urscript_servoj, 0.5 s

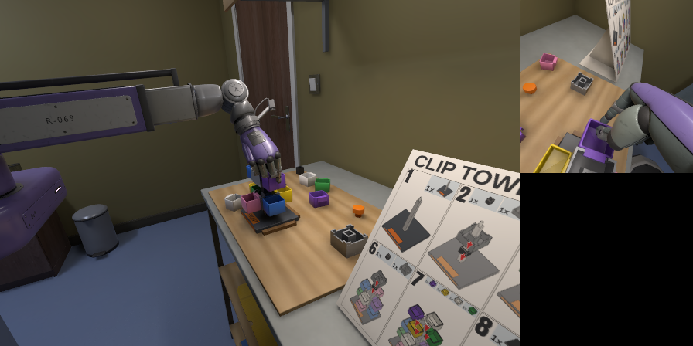R joints 0 90 76 -31 -80 102, 668 -82 159, 26 12 -96, -5 -99 -14, 0, tips 15 39 123, 17 56 121, 7 33 71, -8 29 65, -17 31 56. Torso joints 702. Base. Camera 423 -634 395, 32 88 -34, 92 -37 -10
servoj([-0.0083, 1.5736, 0.076, -0.5333, -1.3996, 1.7767])
rq_move(255)
set_thumb([0.015, 0.039, 0.123])
set_index([0.017, 0.056, 0.121])
set_middle([0.007, 0.033, 0.071])
set_ring([-0.008, 0.029, 0.065])
set_little([-0.017, 0.031, 0.056])
set_torso([0.702])
set_base([0.000, 0.000, 0.0000])

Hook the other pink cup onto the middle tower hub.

servoj([0.0011, 1.6302, 0.084, -0.5274, -1.4464, 1.7180])
set_thumb([0.015, 0.036, 0.121])
set_index([0.015, 0.060, 0.122])
set_middle([0.007, 0.035, 0.082])
set_ring([-0.009, 0.030, 0.074])
set_little([-0.017, 0.031, 0.063])
set_base([0.000, 0.000, 0.0001])
